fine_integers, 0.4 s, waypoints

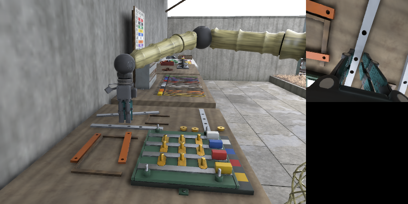R 903 -280 49, 0 1 -100, -25 -97 -1, 25. Base. Camera 907 665 373, -13 -96 -26, -99 13 1
90259,-27962,4923,-31119,3872,-50,2544,0,0,0

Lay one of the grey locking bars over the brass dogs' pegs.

90213,-27877,3634,-31202,3878,-38,3810,12,1,1
